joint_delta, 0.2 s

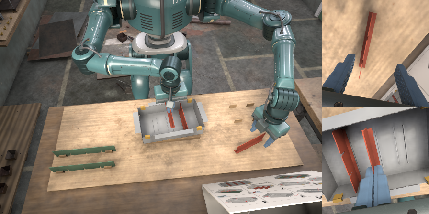R joints 86 13 -83 86 -95 96 -113, 467 -2 142, 1 -1 -100, 9 -100 1, 0. L joints 99 33 -113 55 -74 80 -50, 605 309 118, 1 1 -100, 93 36 1, 60. Torso joints 365. Base. Camera 979 -67 833, -60 3 -80, 9 100 -2

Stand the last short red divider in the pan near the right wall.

R492482500441522511456499 L490517495543489475525466 B500500500
